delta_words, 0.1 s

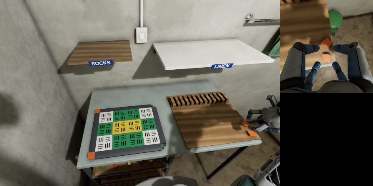R 664 627 433, 1 95 31, 69 22 -69, 63, tips 0 -41 157, 41 0 157, 0 41 157, -41 0 158. Base. Camera 1540, 0 67 74, 100 0 0

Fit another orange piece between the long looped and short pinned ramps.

R down 18 tipaway 0 close 1t500500500i500500500m500500500r499500500 B500500500
